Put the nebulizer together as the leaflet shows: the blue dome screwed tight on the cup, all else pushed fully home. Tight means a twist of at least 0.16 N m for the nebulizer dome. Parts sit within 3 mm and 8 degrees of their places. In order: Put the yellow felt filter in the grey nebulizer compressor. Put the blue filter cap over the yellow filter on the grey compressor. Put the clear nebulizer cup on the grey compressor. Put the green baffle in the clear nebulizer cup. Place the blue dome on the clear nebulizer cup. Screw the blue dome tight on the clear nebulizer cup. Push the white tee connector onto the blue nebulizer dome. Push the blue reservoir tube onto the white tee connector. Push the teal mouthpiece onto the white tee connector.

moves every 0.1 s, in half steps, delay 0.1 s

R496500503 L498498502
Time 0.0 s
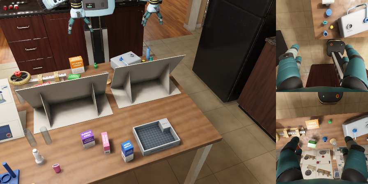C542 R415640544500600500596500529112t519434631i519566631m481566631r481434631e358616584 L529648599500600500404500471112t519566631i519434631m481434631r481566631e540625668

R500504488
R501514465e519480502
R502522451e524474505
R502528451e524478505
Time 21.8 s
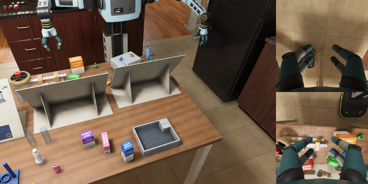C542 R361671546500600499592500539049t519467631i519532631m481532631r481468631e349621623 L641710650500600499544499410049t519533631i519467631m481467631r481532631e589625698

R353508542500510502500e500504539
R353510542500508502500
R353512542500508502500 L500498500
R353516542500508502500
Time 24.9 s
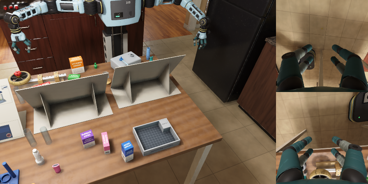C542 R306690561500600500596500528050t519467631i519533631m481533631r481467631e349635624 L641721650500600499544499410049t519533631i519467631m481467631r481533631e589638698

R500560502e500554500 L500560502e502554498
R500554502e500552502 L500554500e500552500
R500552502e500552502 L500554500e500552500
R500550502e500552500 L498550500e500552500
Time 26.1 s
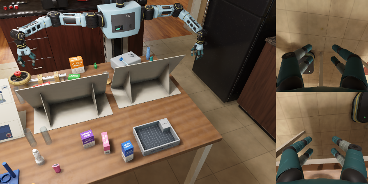C542 R307717561500600500596500528050t519467631i519533631m481533631r481467631e349660624 L641748650500600500544500410049t519533631i519467631m481467631r481533631e589663698

R498548500e500550500 L500548500e500550500
R500544502e500548502 L500546500e500548500
R500546502e500548502 L500548502e500546500
R500546502e500546502 L500546502e500546500
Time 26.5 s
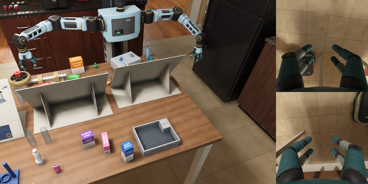C542 R306725561500600500596500528050t519467631i519533631m481533631r481467631e349668624 L641756650500600500544500410049t519533631i519467631m481467631r481533631e589671698

R500546500e500546500 L500546502e500546500
R500544500e500546500 L500542500e500546500
R500546500e500546500 L500546500e500546500
R500546500e500546500 L500546500e500546500
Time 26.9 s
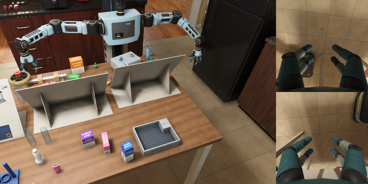C542 R306732561500600500596500528050t519467631i519533631m481533631r481467631e349675624 L641763650500600499544499410049t519533631i519467631m481467631r481533631e589678698

R500544502e500546500 L500546502e500546500
R500546502e500546500 L500546502e500546500
R500544502e500546502 L500544502e500546500
R498544500e500544500 L500544500e500546500
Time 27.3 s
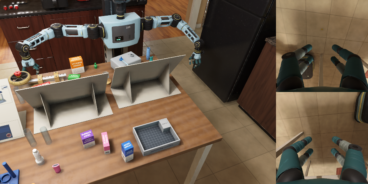C542 R306740561500600500596500528050t519467631i519533631m481533631r481467631e349683624 L641770650500600499544499410049t519533631i519467631m481467631r481533631e589686698

R498544500e500544500 L500546500e500546500
R500544500e500546500 L498544500e500546500
R500546500e500546502 L498546502e500544500
R500544502e500544502 L500542502e500542500
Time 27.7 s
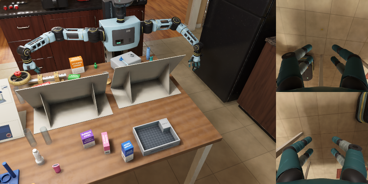C542 R306747561500600500596500528050t519467631i519533631m481533631r481467631e349690624 L641778650500600499544500410049t519533631i519467631m481467631r481533631e589693698

R500542502e500540502 L500542500e500542500
R500542502e500542502 L500542500e500542500
R500540500e500542500 L500540500e500542500
R500540500e500542500 L500540500e500542500
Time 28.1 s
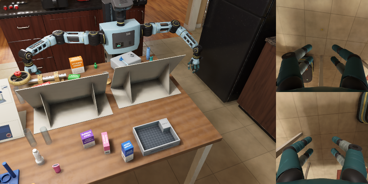C542 R306754561500600500596500528050t519467631i519533631m481533631r481467631e349697624 L641785650500600499544500410049t519533631i519467631m481467631r481533631e589700698

R500540500e500542500 L500542500e500542500
R500542500e500542500 L500542500e500542500
R500542500e500542500 L500542502e500542500
R500540500e500542500 L500540502e500542500
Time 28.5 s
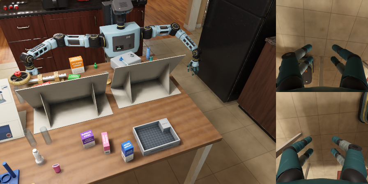C542 R306760561500600500596500528050t519467631i519533631m481533631r481467631e349703624 L641791650500600499544499410049t519533631i519467631m481467631r481533631e589706698

R500540502e500540502 L500540502e500542500
R500540502e500540502 L500542500e500542500
R498540502e500542502 L500542500e500542500
R498540500e500542500 L500542500e500542500
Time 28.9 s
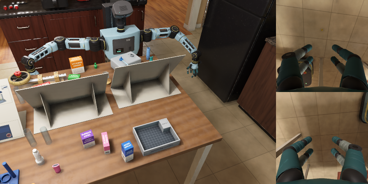C542 R307767561500600500596500528050t519467631i519533631m481533631r481467631e349710624 L641798650500600499544499410049t519533631i519467631m481467631r481533631e589713698

R498542500e500542500 L500542500e500542500
R500542500e500542500 L498542502e500542500
R500540500e500542502 L500540502e502542502
R500536500e500542502 L500536502e498542502
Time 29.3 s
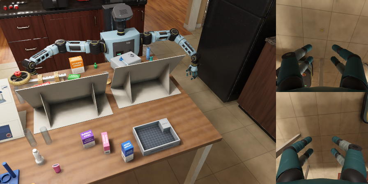C542 R306774561500600500596500528050t519467631i519533631m481533631r481467631e349717624 L641805650500600500544500410049t519533631i519467631m481467631r481533631e589720698

R500530502e500540502 L500530500e499540504
R500522502e500532502 L500522500e499532504
R500514502 L500514500
hold
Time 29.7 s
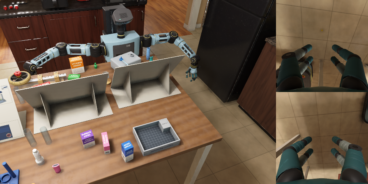C542 R306778561500600500596500528050t519467631i519533631m481533631r481467631e349722624 L641809650500600499544499410049t519533631i519467631m481467631r481533631e589725698

hold
R500502500
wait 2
Re500502500 Le500502500
R500504500e500506500 L498504500e500506500
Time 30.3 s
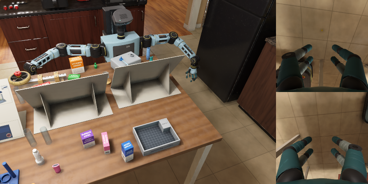C542 R306779561500600500596500528050t519467631i519533631m481533631r481467631e349722624 L641810650500600499544499410049t519533631i519467631m481467631r481533631e589726698

R500512500e500512500 L498512500e500514502
R500520500e500522500 L500520500e500522500
R500530500e500532500 L500530502e502532500
R500540500e500538502 L500540502e502538498
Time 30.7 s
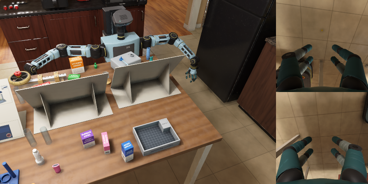C542 R306782561500600500596500528050t519467631i519533631m481533631r481467631e349725624 L641812650500600499544499410049t519533631i519467631m481467631r481533631e589728698

R500550502e500542502 L500550500e501542496
R500554502e500544502 L500554500e503544495
R500552502e500544500 L500552500e501544496
R500546500e500542500 L500546500e502542498
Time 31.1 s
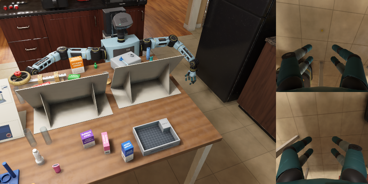C542 R306790561500600500596500528050t519467631i519533631m481533631r481467631e349732624 L641821650500600500544500410049t519533631i519467631m481467631r481533631e589735698

R498542500e500540500 L500542500e500540500
R500540500e500540500 L500540500e500540500
R500538500e500540500 L500538500e500540500
R500540500e500540502 L500540500e500540500
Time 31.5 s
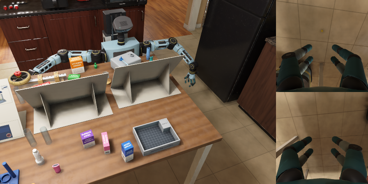C542 R306797561500600500596500528050t519467631i519533631m481533631r481467631e349739624 L641827650500600499544500410049t519533631i519467631m481467631r481533631e589742697

R500538500e500540502 L500540502e500540500
R500538502e500540502 L500540502e500540500
R500538502e500540502 L500538500e500540500
R500538502e500540502 L500538500e500540500
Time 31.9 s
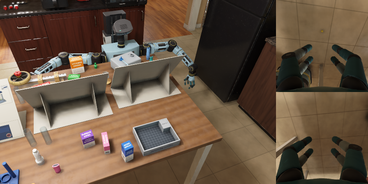C542 R306803561500600500596500528050t519467631i519533631m481533631r481467631e349745624 L641834650500600499544499410049t519533631i519467631m481467631r481533631e589748698

R500538500e500540500 L500538500e500540500
R500538500e500540500 L500540502e500540500
R498540500e500540500 L500540502e500540500
R498540500e500540500 L500540502e500540500
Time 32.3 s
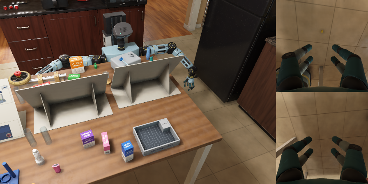C542 R306809561500600500596500528050t519467631i519533631m481533631r481467631e349752624 L641840650500600499544500410049t519533631i519467631m481467631r481533631e589755698

R500542500e500538500 L500540500e500540500
R500538500e500538500 L500538500e500540500
R500538500e500538502 L500538500e500540500
R500538500e500540502 L500540500e502540500
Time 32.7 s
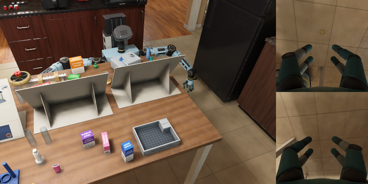C542 R306816561500600500596500528050t519467631i519533631m481533631r481467631e349758624 L641846650500600500544500410049t519533631i519467631m481467631r481533631e589761698

R500540500e500540502 L500540500e500540500
R500538500e500540502 L500538500e500540500
R500538502e500540502 L500538500e500540500
R500540502e500540502 L500540500e500540500
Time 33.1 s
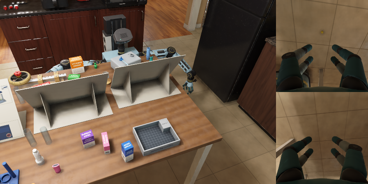C542 R306822561500600500596500528050t519467631i519533631m481533631r481467631e349764624 L641853650500600500544500410049t519533631i519467631m481467631r481533631e589767698

R500542502e500540502 L500542500e500540500
R500542500e500540500 L500542500e500540500
R500538500e500540500 L500538500e500540500
R500538500e500540500 L500538500e500540500
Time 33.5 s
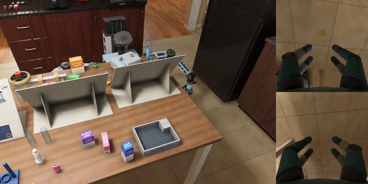C542 R306829561500600500596500528050t519467631i519533631m481533631r481467631e349771624 L641859650500600499544499410049t519533631i519467631m481467631r481533631e589774697

R500538500e500540500 L500538500e500540500
R500538500e500540500 L500540500e500540500
R500538500e500540500 L500540500e500540500
R500538500e500540500 L500540500e500540500
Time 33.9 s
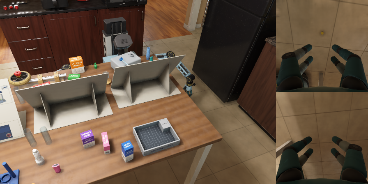C542 R306835561500600500596500528050t519467631i519533631m481533631r481467631e349777624 L641866650500600499544499410049t519533631i519467631m481467631r481533631e589780697

R500540500e500540500 L500538502e500540500
R500538500e500540500 L500538502e500540502
R500540500e500540500 L500540502e500540500
R500540500e500540502 L500540500e500540500
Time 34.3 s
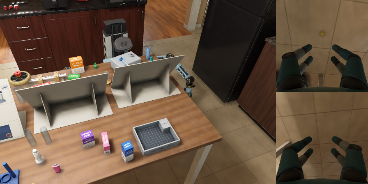C542 R306841561500600500596500528050t519467631i519533631m481533631r481467631e349784624 L641872650500600499544500410049t519533631i519467631m481467631r481533631e589787698

R500542502e500540502 L500542500e500540500
R500542502e500540502 L500542500e500540500
R498540502e500540502 L500542500e500540500
R498540500e500540500 L500540500e500540500
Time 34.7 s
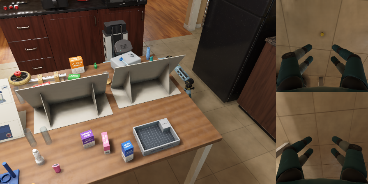C542 R306848561500600500596500528050t519467631i519533631m481533631r481467631e349790624 L641879650500600499544499410049t519533631i519467631m481467631r481533631e589793697

R500538500e500540500 L498538500e500540502
R500538500e500542500 L498538500e500542502
R500540500e500544500 L500540500e500542500
R500542500e500542500 L500542500e500542500
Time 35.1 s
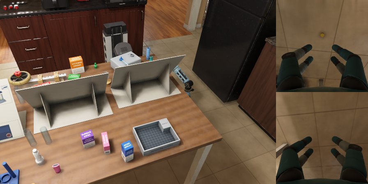C542 R306854561500600500596500528050t519467631i519533631m481533631r481467631e349797624 L641885650500600500544500410049t519533631i519467631m481467631r481533631e589800698

R500542500e500542500 L500542500e500542500
R500542500e500542500 L500542500e500542500
R500538500e500542502 L500538500e500542500
R500532500e500540502 L500532500e501540504
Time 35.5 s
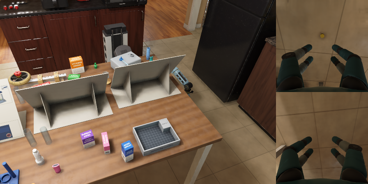C542 R306861561500600500596500528050t519467631i519533631m481533631r481467631e349803624 L641892650500600500544500410049t519533631i519467631m481467631r481533631e589806698

R500522500e500532502 L500522500e499534504
hold
hold
L500502500
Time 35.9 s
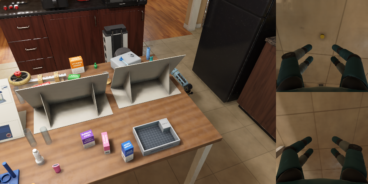C542 R306864561500600500596500528050t519467631i519533631m481533631r481467631e349807624 L641894650500600500544499410049t519533631i519467631m481467631r481533631e589811698

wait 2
L500520500
L500542500
L498570500
L498588500
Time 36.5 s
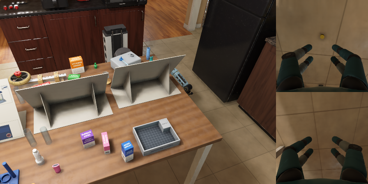C542 R306864561500600500596500528050t519467631i519533631m481533631r481467631e349807624 L641898650500600500544500410049t519533631i519467631m481467631r481533631e590811696

L498598498
L500600498
L500588498
L500570500
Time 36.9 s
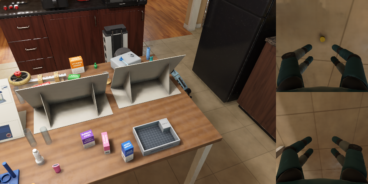C542 R306864561500600500596500528050t519467631i519533631m481533631r481467631e349807624 L641914649499600500544500410049t519533631i519467631m481467631r481533631e592815687

L500542500
L500520500502500500500
hold
hold
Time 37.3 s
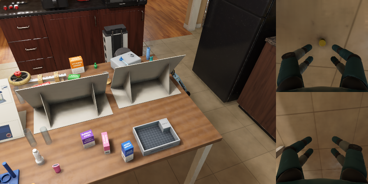C542 R306864561500600500596500528050t519467631i519533631m481533631r481467631e349807624 L641921649500600500544500410049t519533631i519467631m481467631r481533631e593817684

L500500500
hold
L500510500t500495500i500505500m500505500r500495500
L500524500
L500540500498500498500t500495500i500505500m500505500r500495500
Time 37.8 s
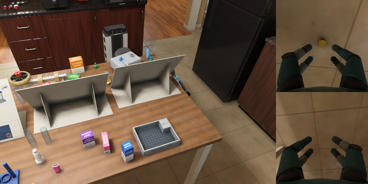C542 R306864561500600500596500528050t519467631i519533631m481533631r481467631e349807624 L641922649500600500544501410045t519531631i519469631m481469631r481531631e593818683

L498548498t500499500i500501500m500502500
L500542498t500495499i500507499m500508498r500492498
L500528498t500498500i500502500m500502500r500498500
Lt500496500i500506499m500507499r500493499
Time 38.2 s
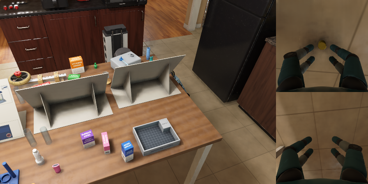C542 R306864561500600500596500528050t519467631i519533631m481533631r481467631e349807624 L640928649500600499544500410036t519526631i519474631m481475631r481525631e593822679

Lt500501501i500499501m500499501r500502501
Lt500501500r500502500
hold
Lt500493500i500506500m500506500r500494500
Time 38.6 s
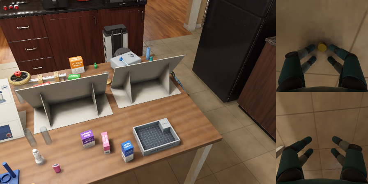C542 R306864561500600500596500528050t519467631i519533631m481533631r481467631e349807624 L641930649500600499544499410035t519526631i519474631m481475631r481525631e593822678

Lt500497500i500503500m500503500r500498500
Lt500495499i500509498m500509498r500491498
Lt500495500i500506500m500505500r500495500
Lm500505500
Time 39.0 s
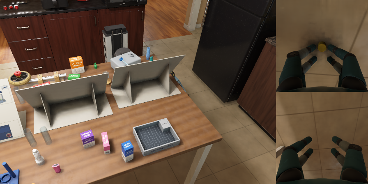C542 R306864561500600500596500528050t519467631i519533631m481533631r481467631e349807624 L641930649500600499544499410025t519521631i519480631m481481631r481520630e593822678

Li500504501m500503501r500497501
Lt500501500i500499500m500503500r500496500
Lt500497499i500505498m500504499r500497499
Lt500492497i500512495m500510496r500490496
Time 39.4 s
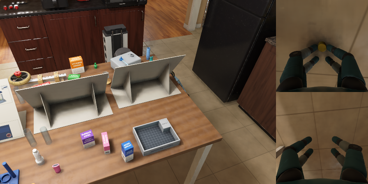C542 R306864561500600500596500528050t519467631i519533631m481533631r481467631e349807624 L641929649500600499544499410020t519518631i519482631m481485631r481516631e593822678

Lt500487495i500519492m500516492r500484493
Lt500487495i500519492m500515493r500485493
Lt500487495i500520492
Lr500492496
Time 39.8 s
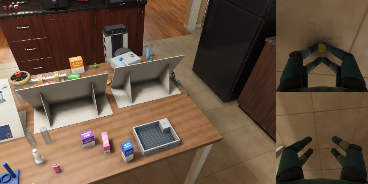C542 R306864561500600500596500528050t519467631i519533631m481533631r481467631e349807624 L641930649500600499544499410016t519516630i519484631m481495627r481506627e593822678

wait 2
L500492500
L500482500
L500472500
L500462500
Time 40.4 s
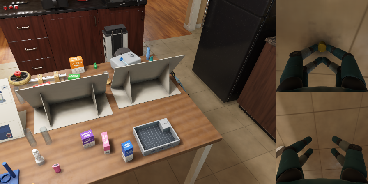C542 R306864561500600500596500528050t519467631i519533631m481533631r481467631e349807624 L641928649500600499544499410016t519516630i519484631m481495627r481506627e593821680

L498440500
L498418500
L489396496
L477386486500498502500
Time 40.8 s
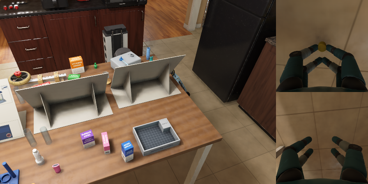C542 R306864561500600500596500528050t519467631i519533631m481533631r481467631e349807624 L640918649501600499544499410016t519516630i519484631m481495627r481506627e592815688

L459384478500496502500
L445386470500494502500
L436390464500492502500
L433392463500492502500
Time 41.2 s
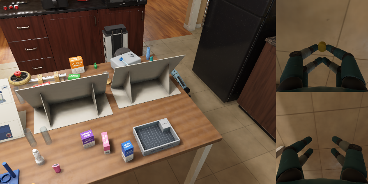C542 R306864561500600500596500528050t519467631i519533631m481533631r481467631e349807624 L634900646501600499546499411016t519516630i519484631m481495627r481506627e589810699

L431394461500492502500
L429394461500492502500
L429394461500490502500
L429394461500490502500
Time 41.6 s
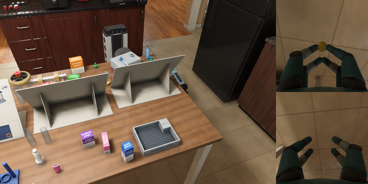C542 R306864561500600500596500528050t519467631i519533631m481533631r481467631e349807624 L623883639501600499551499414016t519516630i519484631m481495627r481506627e586808705

L429394461500492502500e497502505
L431398461501492504500
L440412467
L452430473500496502500
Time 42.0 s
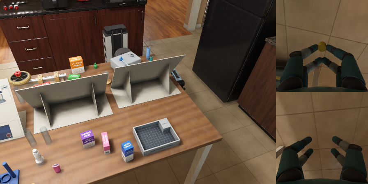C542 R306864561500600500596500528050t519467631i519533631m481533631r481467631e349808624 L612866633501600499555498416016t519516630i519484631m481495627r481506627e585808705

L470456484
L484478491500498502500
hold
hold
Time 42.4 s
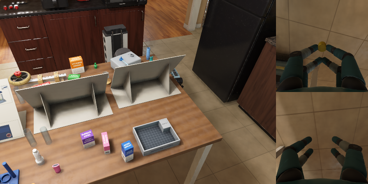C542 R306864561500600500596500528050t519467631i519533631m481533631r481467631e349808624 L607859631501600499556499417016t519516630i519484631m481495627r481506627e586808704

L500498500
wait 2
R500494500e500490502 L500494500e500496500
R500486500e500484502 L500488500e500488500
R500476500e500474502 L500478500e500478500
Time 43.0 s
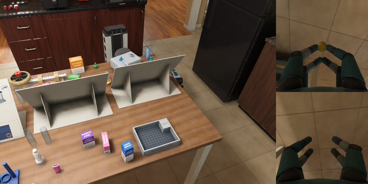C542 R306864561500600500596500528050t519467631i519533631m481533631r481467631e349807624 L607858631500600499556499417016t519516630i519484631m481495627r481506627e586808704

R500468500e500468502 L500470502e500470500
R500460500e500460502 L500462500e500460500
R500452500e500452502 L500454500e500452500
R500444502e500444502 L500446500e500444500
